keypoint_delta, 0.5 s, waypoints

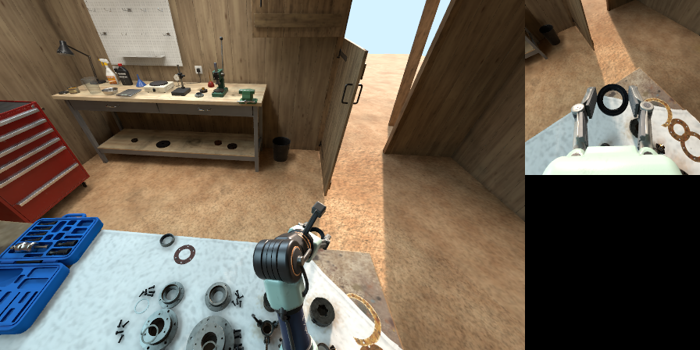R 150 477 326, 52 57 63, 77 0 -64, 52. Base. Camera 1556, 0 63 77, 100 0 0

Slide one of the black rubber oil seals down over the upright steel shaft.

R500501499497499502504499497 B447589411
